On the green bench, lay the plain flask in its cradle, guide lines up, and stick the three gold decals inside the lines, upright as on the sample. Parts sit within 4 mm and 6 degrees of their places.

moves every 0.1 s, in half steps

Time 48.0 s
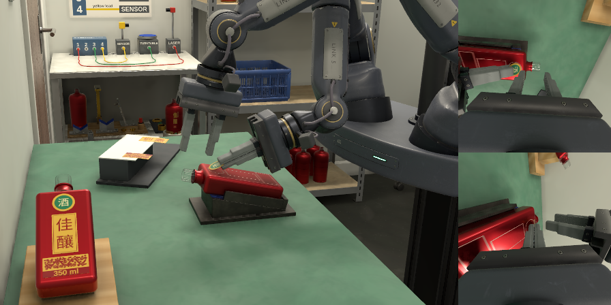C519 R497594509410537476464407490000e553501555 L487589506477597494406476474040e568493521

R499500502502500501500 L507534503
L500524500
L499514502
R502498501500500500510 L499510502
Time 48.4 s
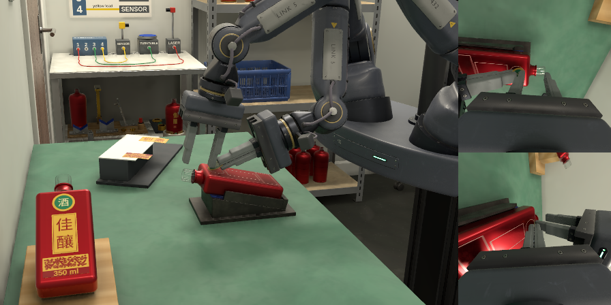C519 R497594509410537476465407490000e553502555 L487594506477597494406476474040e567495521

R502498501500500500508
L499510502500498500500
hold
hold
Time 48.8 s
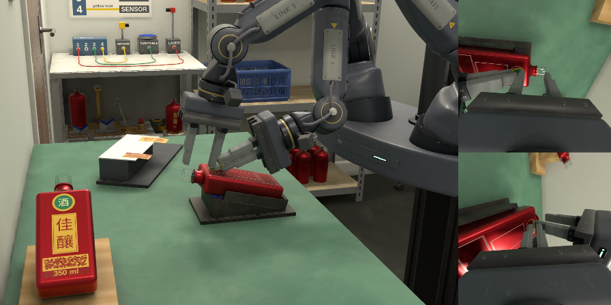C519 R497595509410537476464407489007e553502555 L487594506478597494406477474041e566495521

hold
hold
hold
hold
